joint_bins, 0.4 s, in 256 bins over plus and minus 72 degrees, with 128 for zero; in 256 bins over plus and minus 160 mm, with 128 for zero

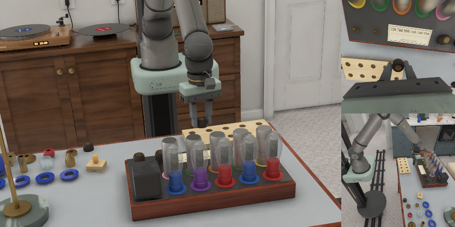R joints -5 36 1 102 -1 42 -6, 560 49 117, 0 -1 -100, 21 -98 0, 33. Torso joints 509. Base. Camera 1767 -186 675, -91 11 -39, 15 99 -7

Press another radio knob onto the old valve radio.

115 137 128 103 128 144 142 72 128 128 128 128
